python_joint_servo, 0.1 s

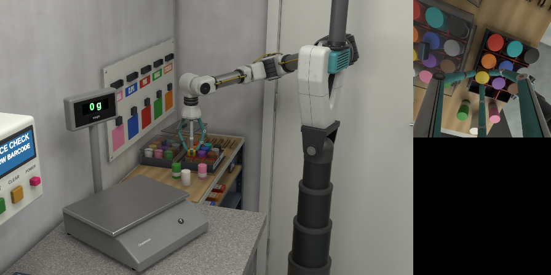R joints 69 24 -87 94 71 -86 -117, 578 -34 76, 0 0 -100, -99 -12 0, 37, tips 0 -24 199, 22 12 200, -22 12 200. Torso joints 505. Base. Camera -602 1605 878, 52 -78 -35, -83 -56 0
arm.servo_j([1.212, 0.420, -1.525, 1.634, 1.231, -1.493, -2.037])
arm.gripper.move(0.037)
arm.move_thumb(0.000, -0.024, 0.199)
arm.move_index(0.022, 0.012, 0.200)
arm.move_middle(-0.022, 0.012, 0.200)
torso.move(0.505)
base.move(0.000, 0.000, 0.000)

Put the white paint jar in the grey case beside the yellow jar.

arm.servo_j([1.228, 0.409, -1.505, 1.669, 1.246, -1.531, -1.944])
arm.gripper.move(0.051)
arm.move_thumb(0.000, -0.032, 0.200)
arm.move_index(0.028, 0.016, 0.200)
arm.move_middle(-0.028, 0.016, 0.200)
